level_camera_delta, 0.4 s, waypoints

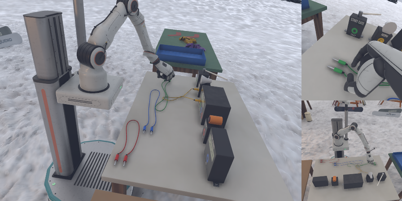R 175 681 1508, 6 95 31, 98 1 -19, 12, tips 25 43 155, 25 90 157, 9 62 105, -14 57 94, -31 56 84. Base. Camera 716, 4 51 86, 100 -8 0

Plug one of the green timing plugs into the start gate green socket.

R503502508501500500497t499503500i500496499r500500499l501500500
